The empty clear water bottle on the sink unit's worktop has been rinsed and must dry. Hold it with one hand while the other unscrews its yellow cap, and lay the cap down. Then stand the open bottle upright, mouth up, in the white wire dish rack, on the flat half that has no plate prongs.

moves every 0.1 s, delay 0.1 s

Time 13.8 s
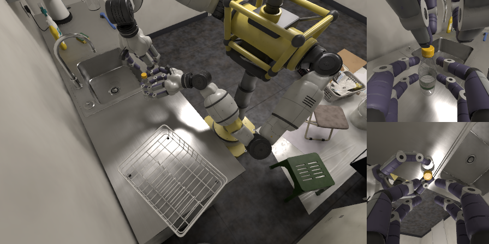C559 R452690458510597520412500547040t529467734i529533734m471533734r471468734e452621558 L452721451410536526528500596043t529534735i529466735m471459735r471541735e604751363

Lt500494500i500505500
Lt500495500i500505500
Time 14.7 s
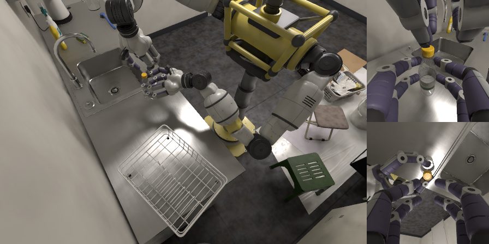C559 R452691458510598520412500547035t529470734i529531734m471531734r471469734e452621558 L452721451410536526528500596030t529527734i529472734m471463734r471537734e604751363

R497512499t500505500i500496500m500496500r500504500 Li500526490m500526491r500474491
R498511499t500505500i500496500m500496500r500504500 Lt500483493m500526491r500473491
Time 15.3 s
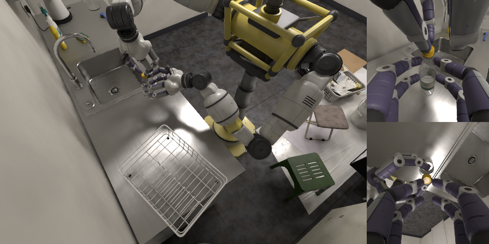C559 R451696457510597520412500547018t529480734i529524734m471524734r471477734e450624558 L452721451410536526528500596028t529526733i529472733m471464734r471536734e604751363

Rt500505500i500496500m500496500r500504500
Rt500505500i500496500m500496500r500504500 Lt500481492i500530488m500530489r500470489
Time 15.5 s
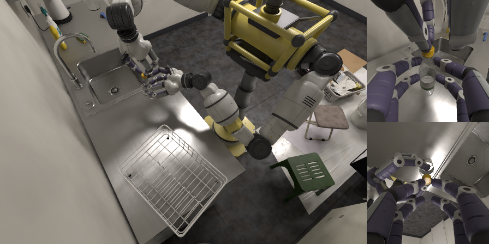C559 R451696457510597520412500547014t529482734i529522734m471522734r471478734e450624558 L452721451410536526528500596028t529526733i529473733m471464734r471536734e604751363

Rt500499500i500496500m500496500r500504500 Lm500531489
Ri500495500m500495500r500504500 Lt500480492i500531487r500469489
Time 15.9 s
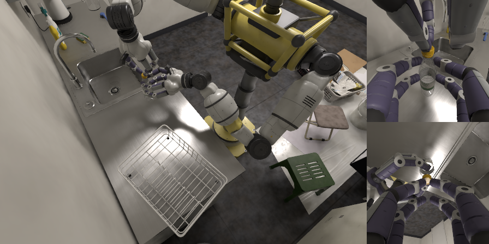C559 R451696457510598520412500547008t529483735i529516734m471516734r471484734e450624558 L452721451410536526528500596028t529526733i529473733m471464734r471536734e604751363

Ri500495500m500495500r500505500
Ri500501500m500495500r500505500
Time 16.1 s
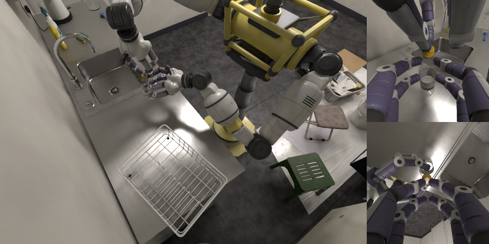C559 R451696457510598520412500547006t529482735i529514735m471513734r471486734e450624558 L452721451410536526528500596028t529526733i529473733m471464734r471536734e604751363

Rt500505498i500492497m500494497r500506497
Rt500517492i500475488m500478488r500522488
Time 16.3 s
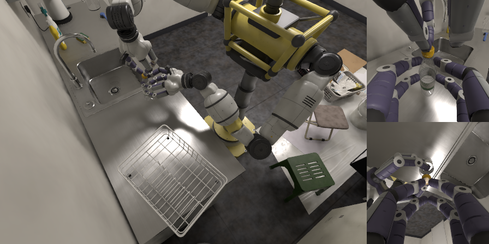C559 R451696457510598520412500547006t529482735i529514735m471510733r471490733e450624558 L452721451410536526528500596028t529526733i529473733m471464734r471536734e605751363

Rt500528486i500460478m500463478r500537478
Rt500532483i500454473m500459475r500541475
R500501500
R500506500m500460476r500540476
R500512500
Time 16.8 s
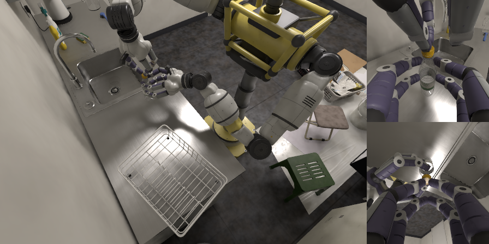C559 R451696457510597520412500547006t530482734i529514735m471509733r471491732e450624558 L452721451410536526528500596028t529526733i529473733m471464734r471536734e605751363

R500517500500499500500
R499522500501497499500
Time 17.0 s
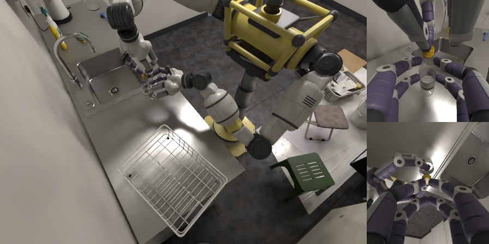C559 R451696457510598519412500547006t529483734i529514735m471509733r471491732e450624559 L452721451410536526528500596028t529526733i529473733m471464734r471536734e605751363

R498523501502494499500e498507496
R497524501503490498500 L498499501
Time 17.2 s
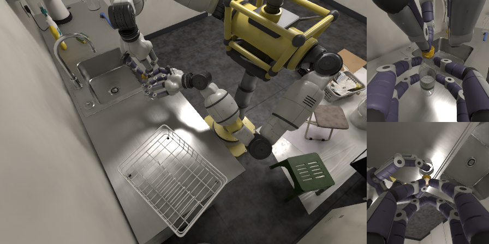C559 R451696457508598518410500544006t529482734i529514734m471509733r471491732e450624560 L452721451410536525527500596028t529526733i529473734m471464734r471536734e605751363

R496524502503487498500
R495524501504485498500
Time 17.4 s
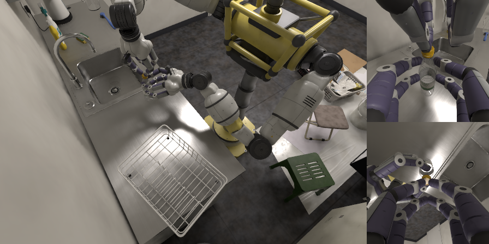C559 R451697457507598517407500538006t530482734i529514734m471509733r471491732e450624560 L452721451410536525527500596028t529526733i529473733m471465734r471536734e604751363

R496524501505484498500
R496524501505482499500
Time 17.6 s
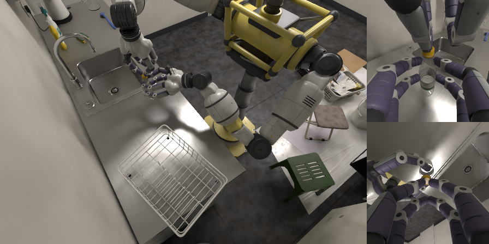C559 R450697457505598517404500528006t531482734i529514734m471509733r471491732e450625560 L452721450410536524526500596028t530526733i529473733m471465733r471535734e604751363

R495524501505479499500
R494524501505475499500e498508487
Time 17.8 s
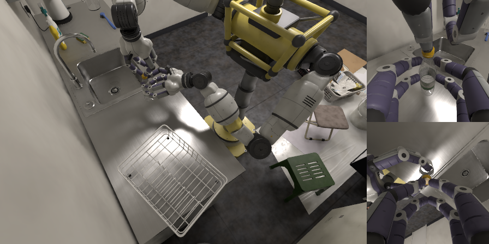C559 R449697457502598517401499516007t532482734i529515735m471509733r471491732e449626560 L452721450410536524526500597028t530527733i529473733m471466733r471535734e604751364

R493524499506472499500e499507487
R493523499506468500500e499505488
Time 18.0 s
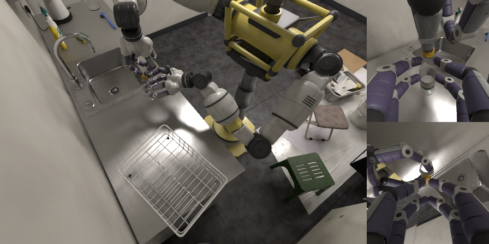C559 R448697457499598517400499499007t532482733i529515735m471509733r471491732e449625560 L452721450410536524526500597028t530526733i529473733m471466733r471535734e604751364

R493519498506465500500e504495490
R492515498506462500500e505492493
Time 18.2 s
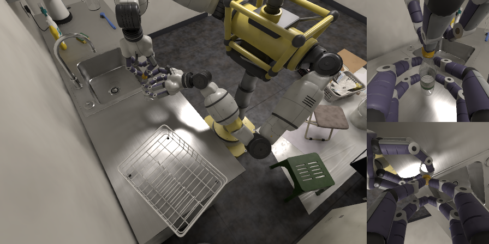C559 R447696457494598517403499476007t531482734i529515735m471509733r471491732e450624560 L452721450410536524526500597028t530526733i529473733m471466733r471535734e604751364

R493510496505458501500e501498496
R492506495504454501500e498504500
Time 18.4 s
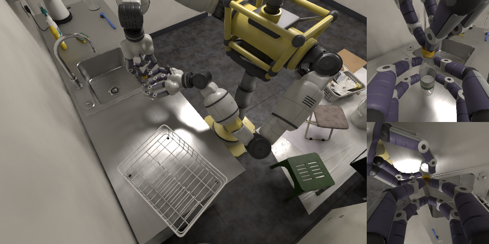C559 R445696456489598516413499450006t530482734i529514734m471509733r471491732e451623560 L452721450410536524526500596028t530526733i529473733m471466733r471534734e604751363

R494504494503451501500e496507504 Lt500479491m500530490
R495502492503450502500e495508509
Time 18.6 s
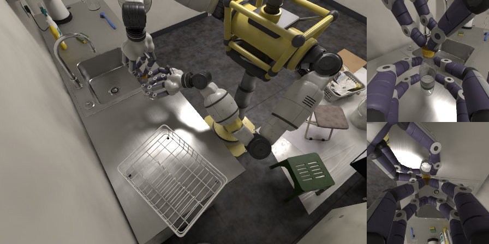C559 R444696455485598513429499429006t530482734i529514734m471509733r471491732e450623561 L452721451410536525527500596028t530526733i529473733m471466733r471534734e604750363

R497502491502449502500e495508512
R498502491501450501500e494511514
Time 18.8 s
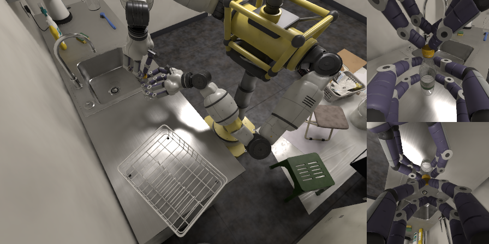C559 R443696452479598506468499405006t530482734i529514735m471509733r471491732e449626565 L452721451410536525527500596028t530526733i529473733m471466733r471535734e604750363

R500502491501451501500e493514517
R501502491500451501500e493516517
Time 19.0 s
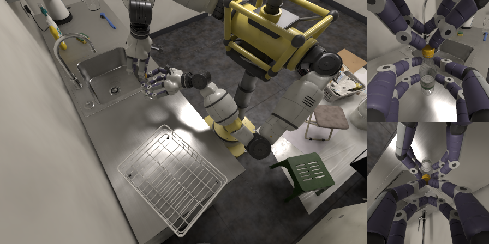C559 R443696451478598501495500400006t530482734i529514735m471509733r471491732e448627567 L452721451410536526527500596028t530526733i529473733m471466733r471535734e604750363

R503502492500452500500e493517517
R504503493500453500500e493518516
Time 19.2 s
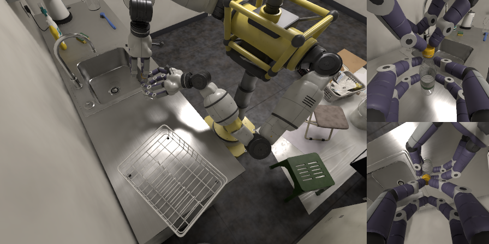C559 R443696448479598493531500405006t530482734i529514735m471509733r471491732e447630570 L452721451410536526527500596028t530526733i529473733m471466733r471534734e604750363

R503502494499459501500e495514513
R503501496499467501500
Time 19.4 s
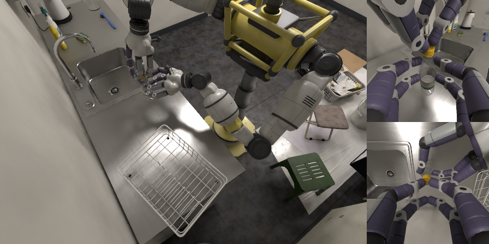C559 R445696446484598485568500427006t530482734i529514735m471509733r471491732e445635575 L451721451410536526527500596028t530526733i529473733m471466733r471534734e604750363

R502501497499479501500
R500501498499491501500
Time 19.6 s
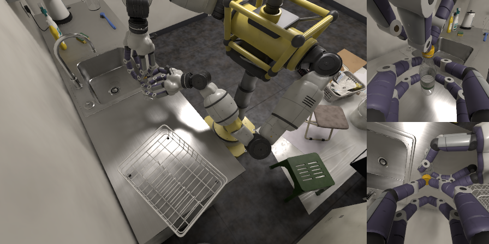C559 R446696446488598482582500443006t530482734i529514735m471509733r471491732e444637576 L452721451410536526527500596028t530526733i529473733m471466733r471534734e604750363

R499501499
hold
